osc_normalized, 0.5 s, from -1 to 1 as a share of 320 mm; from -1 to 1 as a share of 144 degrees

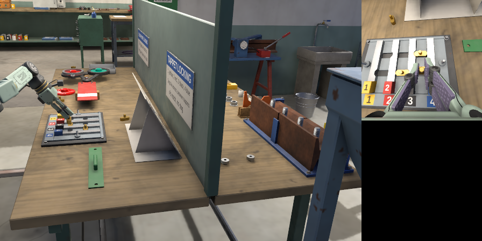R 711 129 112, 60 7 -80, 1 -100 -9, 11. Base. Camera 827 -1459 675, 23 90 -36, 97 -24 3

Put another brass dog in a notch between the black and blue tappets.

[0.001, 0.007, -0.086, 0.000, 0.000, -0.004, 1.00, 0.000, 0.000, 0.000]
